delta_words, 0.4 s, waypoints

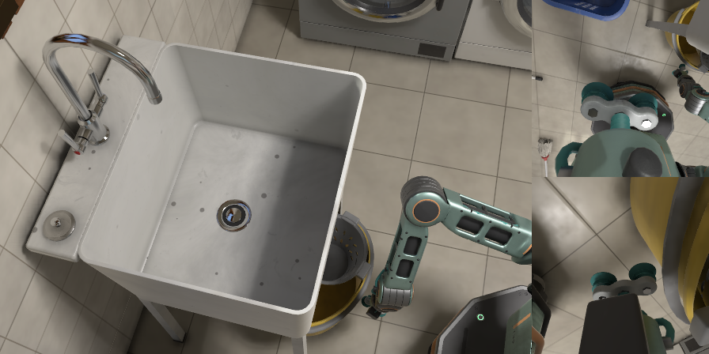R 168 1772 447, -13 99 11, -81 -17 56, 40. L -3 1226 132, 0 100 0, 26 0 96, 40. Camera 1989, -7 89 44, 100 8 0

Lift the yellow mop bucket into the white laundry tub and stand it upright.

R left 8 up 18 away 5 tipaway 0 L right 0
